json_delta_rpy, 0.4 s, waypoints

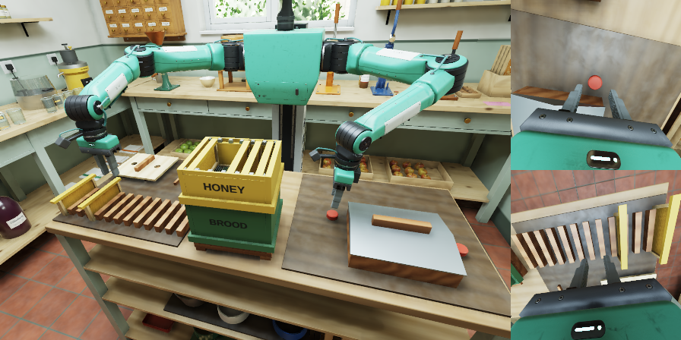R 739 -437 173, -1 0 -100, 1 -100 0, 30. L 610 266 92, 0 -10 -99, -100 0 0, 52. Camera 1273 218 587, -81 -25 -52, -27 96 -4

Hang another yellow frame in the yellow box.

{"right": {"position": {"x": 1.9, "y": -78.1, "z": -38.6}, "rotation": {"roll": -0.2, "pitch": -0.5, "yaw": -0.6}}, "left": {"position": {"x": 0.1, "y": 0.0, "z": -0.1}, "rotation": {"roll": -0.1, "pitch": 0.0, "yaw": 0.0}}}
